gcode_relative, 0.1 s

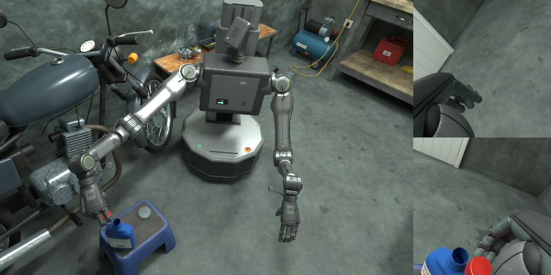R 822 -535 477, -1 12 -99, 93 37 4, 31, tips 17 32 148, 28 80 149, 8 81 148, -12 51 67, -26 50 61. L 728 266 300, 0 0 -100, -100 0 0, 114, tips 18 13 147, 25 -124 148, 5 -124 149, -15 -125 145, -33 -123 122. Camera 1373 -192 1527, -71 4 -70, -3 100 9

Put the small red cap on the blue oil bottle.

T1 G91 G1 X0.3 Y9.3 Z-0.3 A0.3 B-1.5 C0.0 S16.0
T1 M100 (thumb) 1.0 3.0 -1.0
T1 M100 (index) -0.4 -1.5 -0.1
T1 M100 (middle) -0.8 -1.7 0.0
